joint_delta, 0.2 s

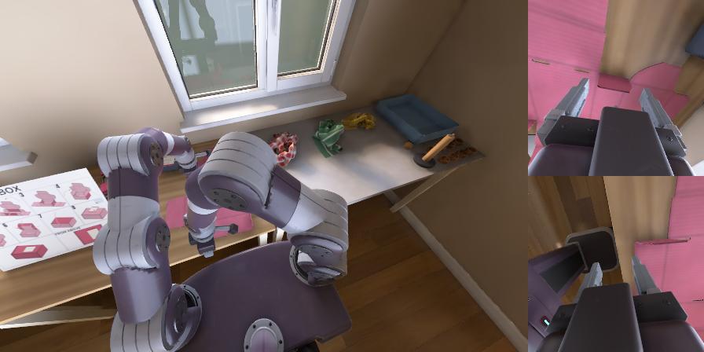R joints -56 17 23 117 18 15 -50, 238 108 864, 1 17 -99, 100 -2 1, 56. L joints -10 47 4 84 -2 39 100, 552 106 860, 10 0 -100, 99 -2 10, 94. Torso joints 650. Base. Camera 10 -24 1516, 56 -19 -81, -33 -94 0

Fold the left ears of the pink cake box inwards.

R487527571422646455414500 L508555493448517548436500 B500500500
